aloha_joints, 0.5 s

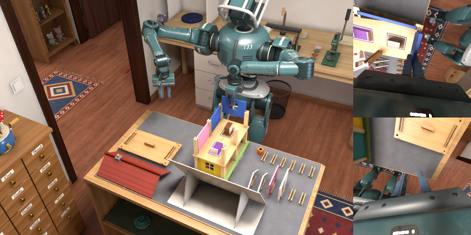R joints 121 52 -117 104 -73 84 17, 448 -259 286, 0 0 -100, 49 -87 0, 30. L joints 114 33 -101 118 -71 83 -7, 357 87 287, 0 0 -100, -100 0 0, 5. Torso joints 488. Base. Camera 1702 602 1419, -64 -41 -65, -49 87 -6
[1.984, 0.569, -1.767, 2.065, -1.247, 1.443, -0.128, 0.05, 2.106, 0.915, -2.040, 1.820, -1.267, 1.467, 0.295, 0.27, 0.488, 0.000, 0.000, 0.000]

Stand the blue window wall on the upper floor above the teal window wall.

[1.878, 0.559, -1.844, 2.091, -1.392, 1.355, -0.092, 0.00, 2.105, 0.914, -2.040, 1.818, -1.267, 1.467, 0.294, 0.27, 0.488, 0.000, 0.000, 0.000]
